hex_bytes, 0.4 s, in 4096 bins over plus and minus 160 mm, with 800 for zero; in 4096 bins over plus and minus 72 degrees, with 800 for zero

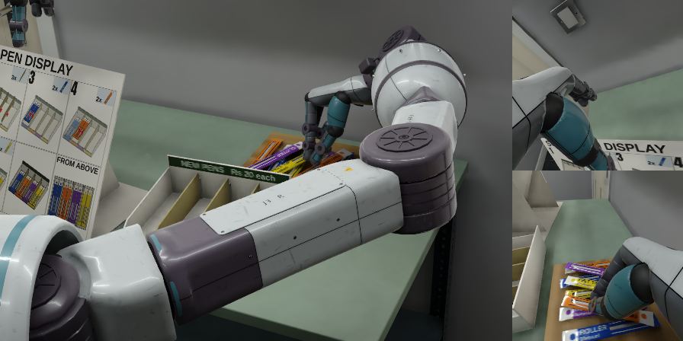R 64 791 1363, -37 87 -34, -65 2 76, 0, tips 21 47 154, 25 62 154, 8 54 89. L -421 531 1416, 0 100 0, -9 0 -100, 119, tips 22 14 152, 30 -130 154, 6 -130 154. Base. Camera 852, -3 52 86, 100 5 0

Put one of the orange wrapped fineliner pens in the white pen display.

7E680F8357FC800806FFF7FF7F480180181380680080080D800800800800800800000800800800800800800800800800800800800
